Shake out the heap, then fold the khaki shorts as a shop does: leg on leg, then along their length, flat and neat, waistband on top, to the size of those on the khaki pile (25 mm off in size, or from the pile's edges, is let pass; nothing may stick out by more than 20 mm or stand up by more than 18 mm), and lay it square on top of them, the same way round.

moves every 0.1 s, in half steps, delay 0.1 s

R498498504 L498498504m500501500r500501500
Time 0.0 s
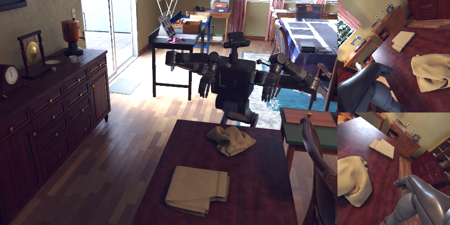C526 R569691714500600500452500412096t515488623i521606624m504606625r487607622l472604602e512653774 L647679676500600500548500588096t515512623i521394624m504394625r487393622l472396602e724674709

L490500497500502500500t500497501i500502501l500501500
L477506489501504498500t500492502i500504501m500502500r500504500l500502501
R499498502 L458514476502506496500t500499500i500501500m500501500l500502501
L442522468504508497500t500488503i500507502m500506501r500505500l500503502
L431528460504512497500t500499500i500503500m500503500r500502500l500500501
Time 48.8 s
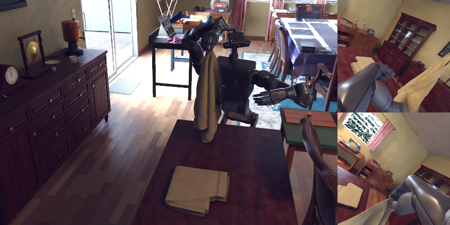C526 R562615683471584455466447422000t515537625i521550626m503548626r487547622l472549609e540621782 L628667650425534557563508578074t515498624i521409626m504408625r488408622l472406608e713694700

hold
hold
hold
hold
hold
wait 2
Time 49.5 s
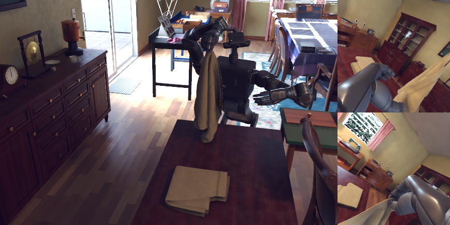C526 R562615683471584455466447422000t515537625i521550626m503548626r487547622l472549609e540621782 L628667650425534557563508578074t515498624i521409626m504408625r488408622l472406608e713694700

hold
hold
hold
hold
hold
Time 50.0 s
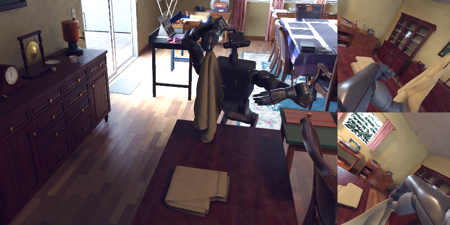C526 R562615683471584455466447422000t515537625i521550626m503548626r487547622l472549609e540621782 L628667650425534557563508578074t515498624i521409626m504408625r488408622l472406608e713694700

hold
hold
hold
hold
hold
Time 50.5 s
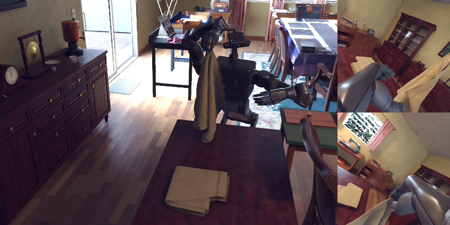C526 R562615683471584455466447422000t515537625i521550626m503548626r487547622l472549609e540621782 L628667650425534557563508578074t515498624i521409626m504408625r488408622l472406608e713694700

hold
hold
L497498505m500501500
L488504507500504500500
L478510509501510498500t500499500i500501500r500501500l500501501
L463518513501516498500t500495500m500501500
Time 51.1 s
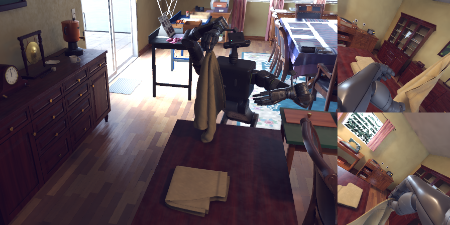C526 R562615683471584455466447422000t515537625i521550626m503548626r487547622l472549609e540621782 L628668651425534558563508577074t515498624i521409626m504409625r488408622l472406608e713694700

L452524517499520497500t500498500m500502500r500502500l500501500
L444530520501524498500t500496500i500502500r500502500l500501500
L439530521501526498500t500490500i500506500m500504500r500503500
L436532522501526498500t500499500i500499500m500501500r500502500l500499500
L438530523499526497500t500495500i500502500m500503500r500502500l499499500
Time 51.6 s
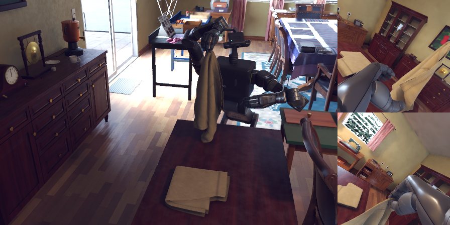C526 R562615683471584455466447422000t515537625i521550626m503548626r487547622l472549609e540621782 L615676655439534572578506563062t515490624i521413626m504412625r488411622l473412610e699698693

L438532523499526497500t500504500m500501500
L438532523501526498500t500502500i500502500r500502500
L441530521501524498500i500501500
L447526519501522498500i500501500m500501500l500501500e439496488
L456520517499518497500t500496500r500501500
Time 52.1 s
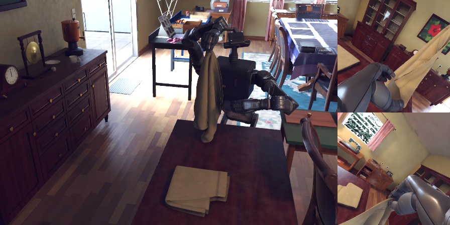C526 R562615683471584455466447422000t515537625i521550626m503548626r487547622l472549609e541621782 L600684660457535584590505544064t515492625i521414626m504413625r488413622l472411609e682700689

L469514514499512497500t500499500
L482506509500506500500t500501500
Lt500502500
hold
hold
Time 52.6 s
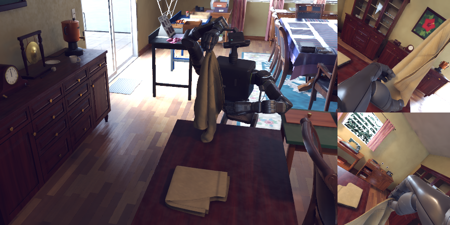C526 R562615683471584455466447422000t515537625i521550626m503548626r487547622l472549609e541621782 L595687662464534587593504536063t515492625i521414626m504414625r488414622l472412609e677699688

hold
hold
hold
L494502513i500499500r500501500l500501500
L489508523t500494500i500502500m500502500r500503500l500503500
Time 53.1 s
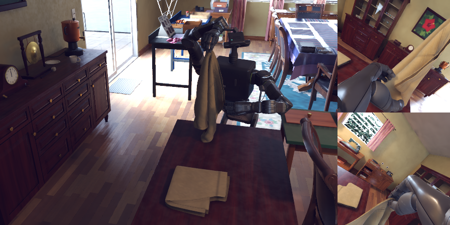C526 R562615683471584455466447422000t515537625i521550626m503548626r487547622l472549609e540621782 L595687662464534587593504537063t515492625i521414626m504414625r488414622l472412609e677699688

L481514535t500498500r500502500l500502500
L476516542t500495500r500503500l500503500
L471518546t501485498i500508499m500505499
L474518545t500498500i500504500m500504500r500503500l500502500
L476516540t500496500i500504500m500503500r500506500l500505500
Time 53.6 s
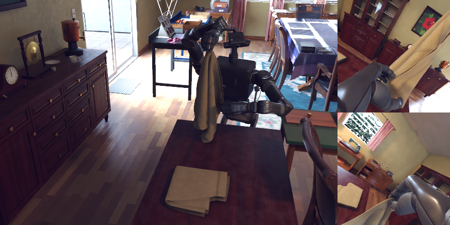C526 R562615683471584455466447422000t515537625i521550626m503548626r487547622l472549609e540621782 L589692671464535587593504537047t515481624i521420625m504418625r488418622l472417609e680706690

L483512530t499507500i500499500r500501500l500501500
L491504518t500504500l500499500
hold
hold
Lt500497500i500503500m500503500r500503500l500502500
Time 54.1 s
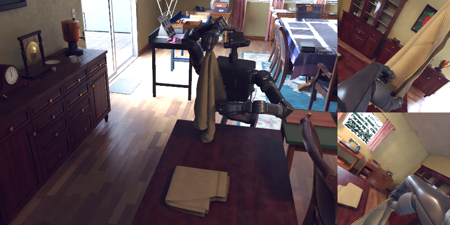C526 R562615683471584455466447422000t515537625i521550626m503548626r487547622l472549609e541621782 L586694676464534587593504537051t515486624i521420625m504420625r488419622l472417609e681708690

Lt500495500i500505500m500505500r500505500l500504500
Lt500495500m500505500r500505500
L498498504t500496500i500504500m500505500r500505500l500504500
Lt500496500i500504500m500505500r500505500l500504500
Li500504500m500505500r500505500l500504500
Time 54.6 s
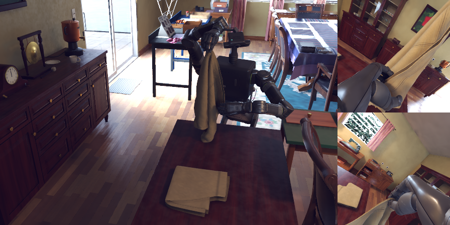C526 R562615683471584455466447422000t515537625i521550626m503548626r487547622l472549609e541621782 L586694676464534587593504537040t515481624i521426625m504426625r488426622l472422609e681708690

Lt500496500i500504500m500505500r500505500l500504500
Lt500496500i500504500m500505500r500505500l500504500
Lt500496500i500504500m500505500r500505500l500505500
Lt500496500i500504500m500505500r500505500l500505500
Lt500496500i500504500m500505500r500505500l500505500
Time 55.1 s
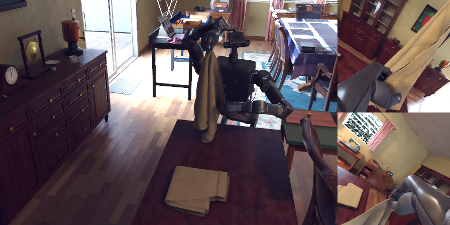C526 R562615683471584455466447422000t515537625i521550626m503548626r487547622l472549609e541621782 L586694676464534587593504537027t515475624i521432625m504434625r488434622l472429609e681708690

Lt500496500i500504500m500505500r500505500l500506500
Lt500496500i500504500m500505500r500505500l500506500
Lt500495500i500504500m500505500r500505500l501506500
Lt500495500i500504500m500505500r500505500l501506500
Lt500495500i500504500m500505500r500506500l500506500
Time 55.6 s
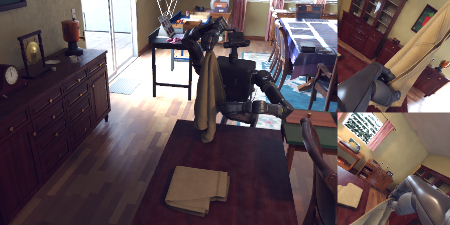C526 R562615683471584455466447422000t515537625i521550626m503548626r487547622l472549609e541621782 L586694676464534587593504537013t515469624i521438625m504442625r488442622l472438610e681708690

Lt499495500i500504500m500505500r500506500l500506500
Lt499495500i500505500m500505500r500506500l500506500
Lt500495500i500505500m500505500r500506500l500506500
Lt500495500i500505500m500505500r500505500l500506500
Lt500494500i500505500m500505500
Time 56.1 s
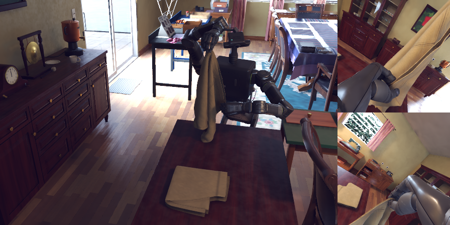C526 R562615683471584455466447422000t515537625i521550626m503548626r487547622l472549609e541621782 L586694676464534587593504537001t515463625i521445626m504449626r488451622l472448610e681708690

Lt500492499i500506499
Lt500495499i500507499
Lt501488496m500505497
Lt502475490i499512495m501509495
Lt504463483i498518492m501511493
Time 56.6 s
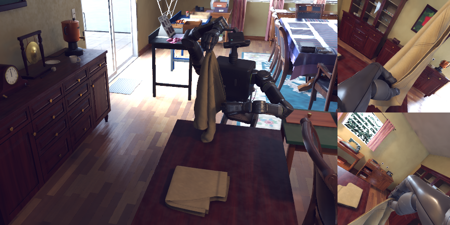C526 R562615683471584455466447422000t515537625i521550626m503548626r487547622l472549609e541621782 L586694676464534587593504537000t515463626i521448626m504450627r488453622l472451610e681708690

Lt505461481i498520491m501513493
hold
hold
Li497521490
hold
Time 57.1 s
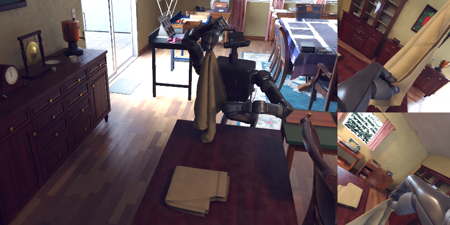C526 R562615683471584455466447422000t515537625i521550626m503548626r487547622l472549609e541621782 L586694676464534587593504537000t516460625i522447626m506450627r488453622l472451610e681708690

hold
hold
hold
R492494507 L502490501496498498500
R486492511 L505480498491494496500
R477490516 L509468495486490493500
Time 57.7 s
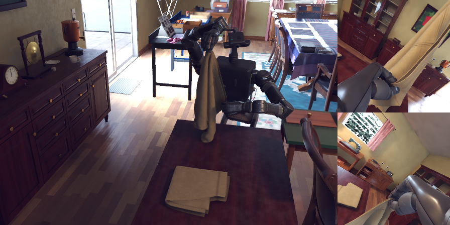C526 R560614684471584455466447422000t515537625i521550626m503548626r487547622l472549609e540621782 L587693675463537585592504538000t516460625i522447626m506450627r488453622l472451610e682706690

R473490518501500498500 L511462496483486494500
R468488520 L514456494479484492500e528460498
R465488521 L514454494478484491500e528456498
R465490521499502497500 L514450494478484491500
R464492520 L512452494478482491500
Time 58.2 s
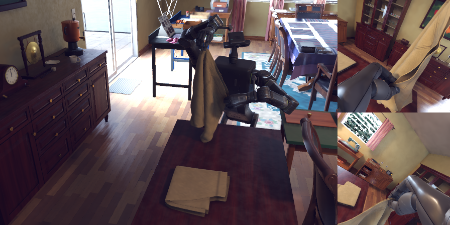C526 R553613688472585456465448423000t515537625i521550626m503548626r487547622l472549609e534621786 L590683672456554572587505549000t516460625i522447626m506450627r488453622l472451610e688697689

R466490519 L512450494479482492500
R466492519 L512450494478484491500
R469492518 L511448496478484491500
R469492518499502497500 L509448495478482491500
R469494518 L509448495478482491500
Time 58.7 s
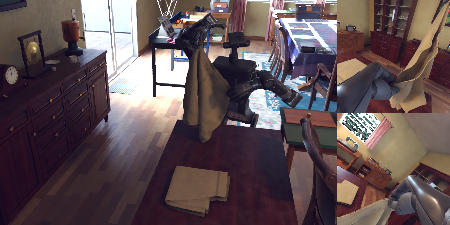C526 R545611691472585455464448423000t515537625i521550626m503548626r487547622l472549609e529622790 L593672669451569553579509561000t516460625i522447626m506450627r488453622l472451610e691687690

R471496519 L508448497478484491500
R471496519501500498500 L507446499478484491500
R471496519 L505446498478484491500
R472496517 L505444498478482491500e494450504
R473498516 L504444497478482491500e497452505
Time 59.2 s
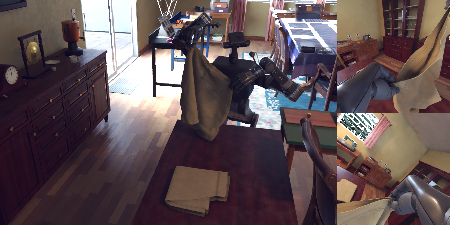C526 R538611695473586456462449423000t515537625i521550626m503548626r487547622l472549609e525624793 L594661667451580533571515568000t516460625i522447626m506450627r488453622l472451610e691678690

R473498516499502497500 L503442499478482491500
R473500516e485506513 L503448499478484491500
R474494516 L500440500478484491500
R478498518 L501442503478482491500
R477502516501500498500 L499446502478482491500
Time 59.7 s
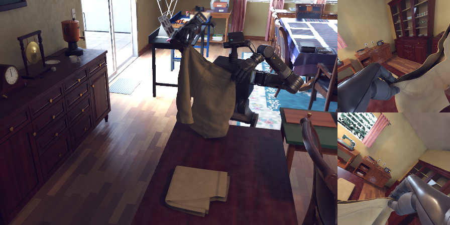C526 R531611698474586456461449423000t515537625i521550626m503548626r487547622l472549609e521625797 L595646665455589507561525575000t516460625i522447626m506450627r488453622l472451610e688664692

R479502512 L497444501478484491500
R479502512499502497500 L498442499478484491500
R481502513 L497442501478482491500
R481502513 L496442503478482491500
R482502514501500498500 L496442505478482491500
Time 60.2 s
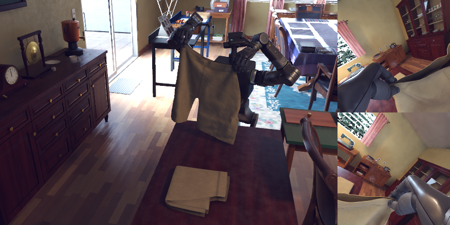C526 R526612700475586456460449424000t515537625i521550626m503548626r487547622l472549609e517627799 L595632664462591484552535578000t516460625i522447626m506450627r488453622l472451610e682652695

R483504512 L494440504478484491500
R484504510 L494442504478484491500
R487504509500502500500 L494444504479484492500
R489502508 L494448504481484493500
R492502507499502497500 L494458504483488494500
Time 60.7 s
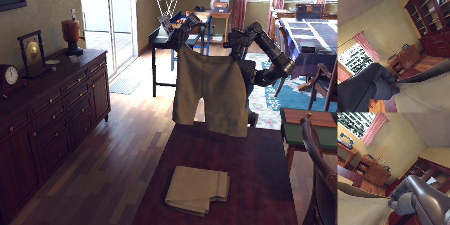C526 R522614702475587456459450424000t515537625i521550626m503548626r487547622l472549609e515629801 L593619663473589463544546577000t516460625i522447626m506450627r488453622l472451610e674642700

R495502506 L496468505487492496500
L498482504
R501496503 L502492501497498501500
hold
hold
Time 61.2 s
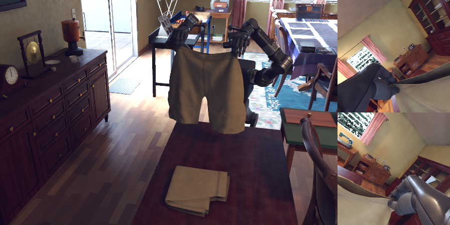C526 R521615703476587456458450424000t515537625i521550626m503548626r487547622l472549609e514629801 L593615663476587456542550576000t516460625i522447626m506450627r488453622l472451610e672639701

L501496503
hold
hold
hold
hold
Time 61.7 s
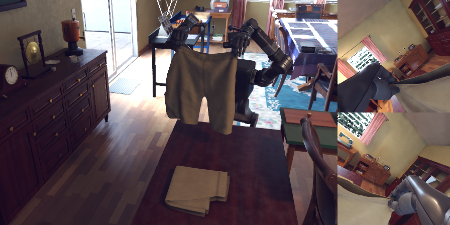C526 R521614703476587456458450424000t515537625i521550626m503548626r487547622l472549609e514629801 L593615663476587456542550576000t516460625i522447626m506450627r488453622l472451610e672639701

hold
hold
hold
hold
hold
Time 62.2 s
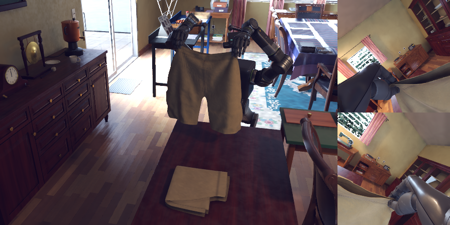C526 R521614703476587456458450424000t515537625i521550626m503548626r487547622l472549609e514629801 L593615663476587456542550576000t516460625i522447626m506450627r488453622l472451610e672639701

hold
hold
hold
hold
hold
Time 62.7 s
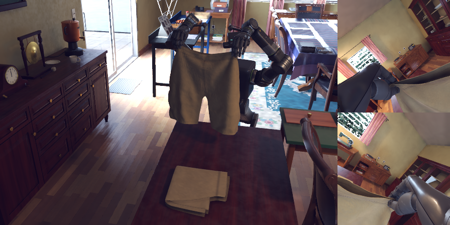C526 R521614703476587456458450424000t515537625i521550626m503548626r487547622l472549609e514629801 L593615663476587456542550576000t516460625i522447626m506450627r488453622l472451610e672639701

hold
hold
hold
hold
hold
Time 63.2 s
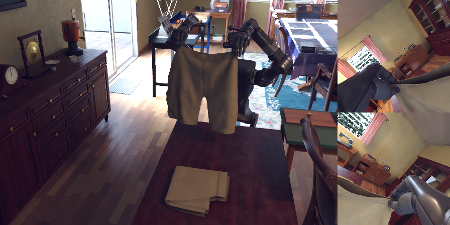C526 R521614703476587456458450424000t515537625i521550626m503548626r487547622l472549609e514629801 L593615663476587456542550576000t516460625i522447626m506450627r488453622l472451610e672639701

hold
hold
hold
hold
hold
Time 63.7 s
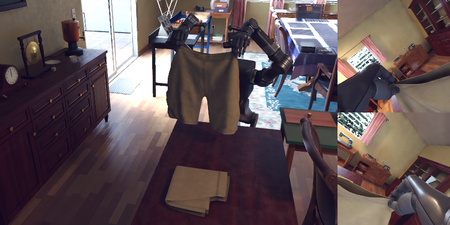C526 R521614703476587456458450424000t515537625i521550626m503548626r487547622l472549609e514629801 L593615663476587456542550576000t516460625i522447626m506450627r488453622l472451610e672639701

hold
hold
hold
hold
hold
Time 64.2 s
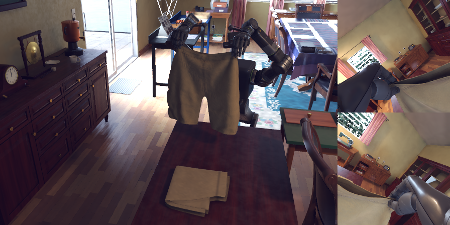C526 R521614703476587456458450424000t515537625i521550626m503548626r487547622l472549609e514629801 L593615663476587456542550576000t516460625i522447626m506450627r488453622l472451610e672639701

hold
hold
R493452492 L496452489
R484408479 L491408473e444446542
R484402479 L490400475
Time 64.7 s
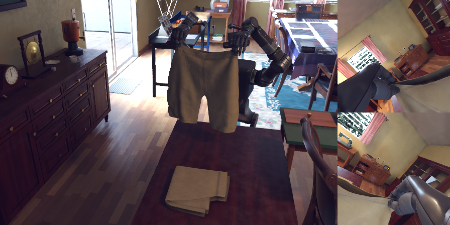C526 R519606700476587456458450424000t515537625i521550626m503548626r487547622l472549609e519626797 L591606660476587457542549576000t516460625i522447626m506450627r488453622l472451610e667634705

R492450489 L499448488
R500502504499500502500 L504502502
R507562517 L510562516
R513604528 L516604527
R516622532 L518622531e576568452
